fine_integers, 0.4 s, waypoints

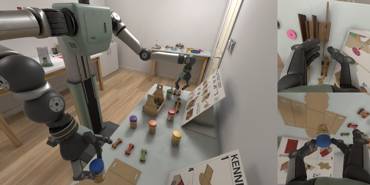R 521 -522 171, 32 11 -94, -35 94 0, 38, tips 0 -30 145, 23 83 143, 0 26 146, -23 83 143. L 657 307 78, -12 0 -99, 99 4 -12, 19, tips 0 19 145, 23 -18 147, 0 -18 147, -23 -18 147. Base. Camera 732 -660 566, -37 78 -51, 90 44 2
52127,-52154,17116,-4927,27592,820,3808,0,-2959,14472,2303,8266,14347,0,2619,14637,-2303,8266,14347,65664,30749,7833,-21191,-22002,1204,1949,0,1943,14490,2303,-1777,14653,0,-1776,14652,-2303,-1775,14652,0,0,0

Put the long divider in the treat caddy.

52156,-52101,17122,-4937,27596,801,2294,0,-2160,14274,2303,8287,14332,0,1443,14330,-2303,8288,14332,65573,30897,7826,-21202,-21990,1171,1976,0,1973,14535,2303,-1805,14662,0,-1805,14662,-2303,-1804,14662,5,3,3
